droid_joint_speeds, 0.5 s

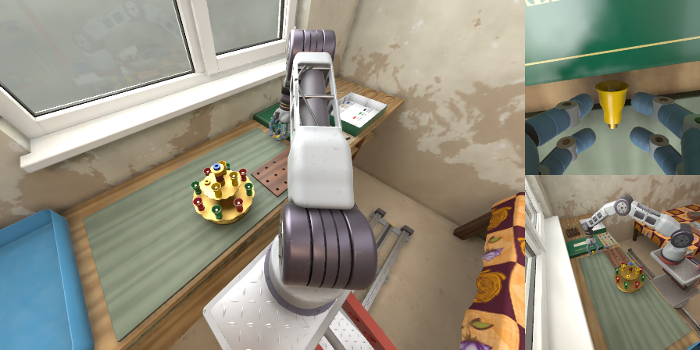R joints 46 64 64 12 62 135, 780 -457 37, 3 24 -97, -99 13 0, 34, tips 18 -25 146, 18 25 147, -18 24 147, -18 -25 146. Torso joints 430. Base. Head -43 49. Camera 260 137 617, 48 -45 -76, -68 -73 0

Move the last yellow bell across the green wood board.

[0.00, 0.02, -0.01, 0.00, -0.01, 0.01, 0.94, 0.000, 0.023, -0.006, 0.000, -0.029, -0.009, 0.000, -0.030, -0.009, 0.000, 0.031, -0.009, 0.000, 0.000, 0.000, 0.000, 0.00, 0.00]
